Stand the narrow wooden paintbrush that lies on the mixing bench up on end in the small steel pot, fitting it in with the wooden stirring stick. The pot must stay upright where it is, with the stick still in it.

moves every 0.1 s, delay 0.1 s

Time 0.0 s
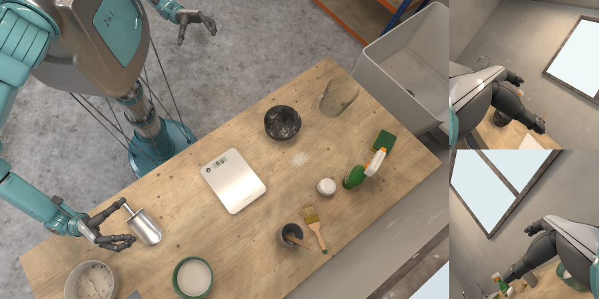C568 R427693279590489542537468413096t515488623i521606624m504606625e341659315 L469689429513501401406532488096t515512623i521394624m504394625e388682519

hold
Rm500498500
Ri498500500m500481499
Ri496500500m500456485
Ri495500500m501445462
Rm502460457
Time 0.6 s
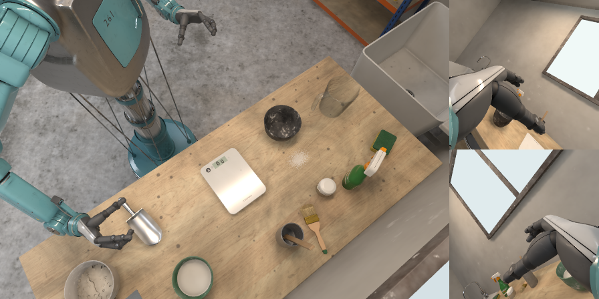C568 R427693279590489542537468413080t515488623i517606624m504560609e341659315 L469689429513501401406532488096t515512623i521394624m504394625e388682519

Ri498500500m502483470
hold
Rm500499494
Ri500499500m500500495
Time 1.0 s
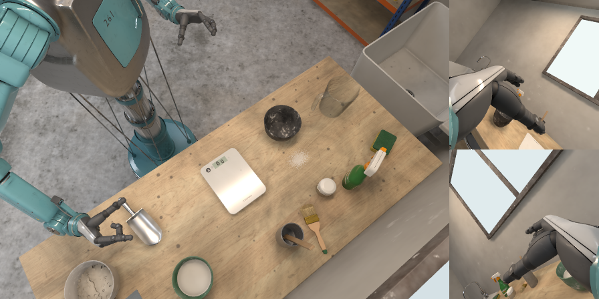C568 R427693279590489542537468413072t515488623i516605624m506543578e341659315 L469689429513501401406532488096t515512623i521394624m504394625e388682519

R507499501498498500500t500506501i500494501
R519498502495495499500t500511501i500489501
R534495503490492498500t500512501i500486501
R546493505487489498500t500511500i500493500
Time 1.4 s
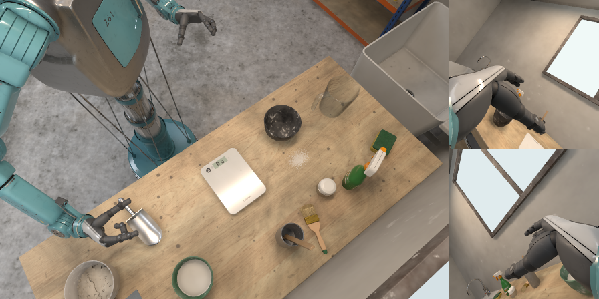C568 R434693280587491549542461418056t515498624i516593625m506544574e347661312 L469689429513501401406532488096t515512623i521394624m504394625e388682519

R555490506484486498500t500505500i500495500
R560487507482485499500
R562483507480486500500t500506500i500493500m500500499
R562481508480487500500t500502500i500499500m500500499
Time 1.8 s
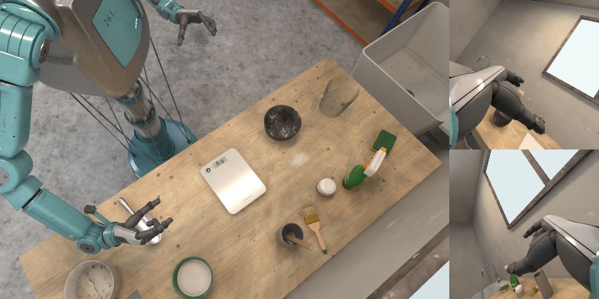C568 R458688284575504566556442441046t515504624i516587625m506544574e366663303 L469689429513501401406532488096t515512623i521394624m504394625e388682519

R562480508480488501500m500500501
R562478508480490502500m500500501
R561477508480492502500
R560475509480493503500
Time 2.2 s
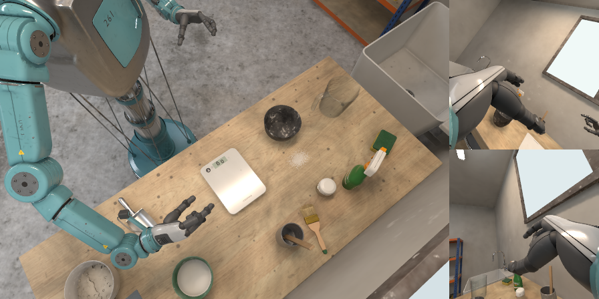C568 R487679288562529573565429473045t515505624i516588625m506544575e388659298 L469689429513501401406532488096t515512623i521394624m504394625e388682519

R560474509479494505500
R560473510479495506500
R560472511477496507500
R560471512475498508500
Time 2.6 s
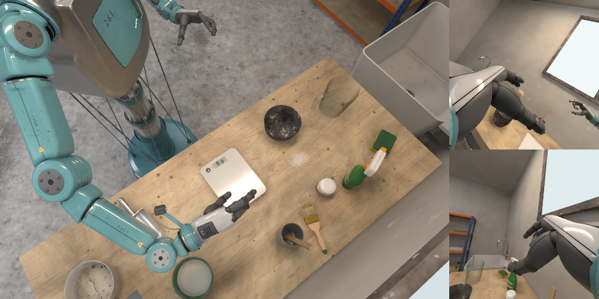C568 R508670292554553566571430498045t515505624i516588625m506544575e409650297 L469689429513501401406532488096t515512623i521394624m504394625e388682519

R558471512473500509500
R554472512472501510500
R548474512471502510500
R543477512470503510500
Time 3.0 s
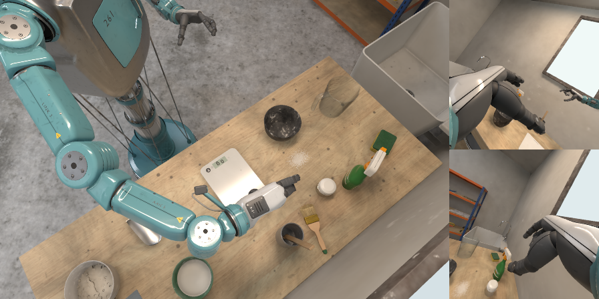C568 R530660295544581539580445523045t515505624i516588625m506544575e428634301 L469689429513501401406532488096t515512623i521394624m504394625e388682519

R537480511470504509500
R532482510470504508500
R527485509470504507500
R524487508470504506500
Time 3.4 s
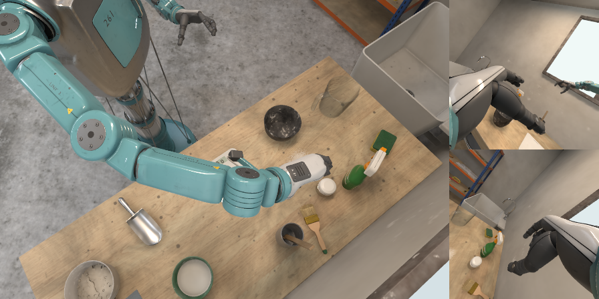C568 R544653298534594497587469537045t515505624i516588625m506544575e440620310 L469689429513501401406532488096t515512623i521394624m504394625e388682519

R520489508469503504500
R517491507469503503500
R514494507470503502500
R512496506471503501500
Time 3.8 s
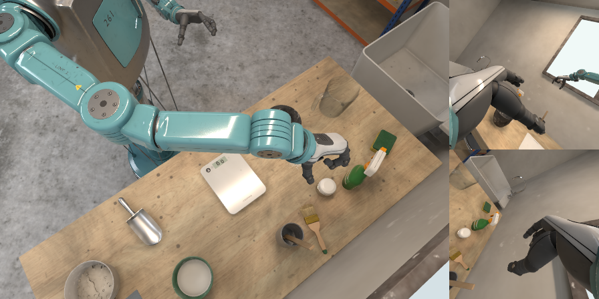C568 R551648299528585456590492542045t515505624i516588625m506544575e446613317 L469689429513501401406532488096t515512623i521394624m504394625e388682519

R509498504479506501500
R507498502492512501500
R506497501500511501500
R505497501501506501500
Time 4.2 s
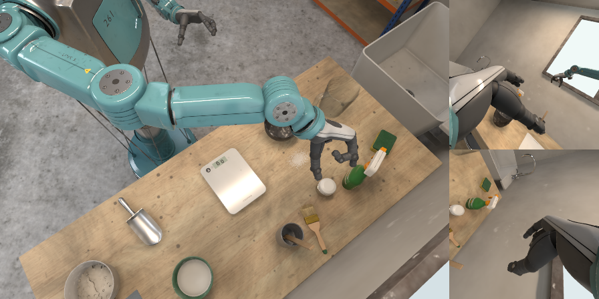C568 R554647299520576438595500531045t515505624i516588625m506544575e451611324 L469689429513501401406532488096t515512623i521394624m504394625e388682519

R503498500501502500500
hold
R500500500
hold
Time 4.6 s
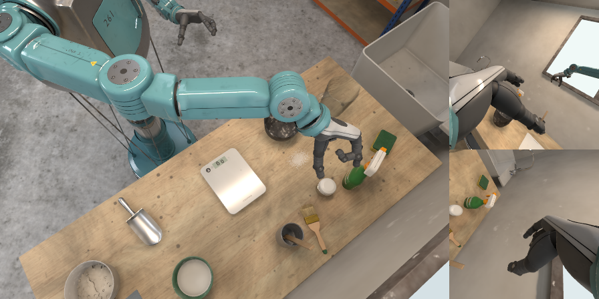C568 R555646299519577439596500529045t515505624i516588625m506544575e452611327 L469689429513501401406532488096t515512623i521394624m504394625e388682519

hold
hold
R500502500 L500502500
R500505500e501507500 L500505500e502504501
R501509500e501512500 L500508500e502509502
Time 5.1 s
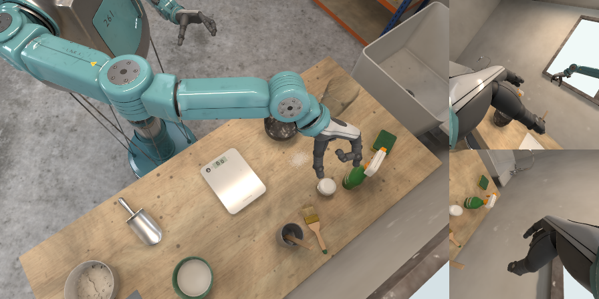C568 R555647300519577439596500529045t515505624i516588625m506544575e452612327 L469690429513501401406532488096t515512623i521394624m504394625e389682519

R501513500e500514500 L500512500e502512503
R500515500e500516499 L500515500e502515502
R500517500e500519497 L500518500e502517502
R500521500e500522497 L500521500e502519502
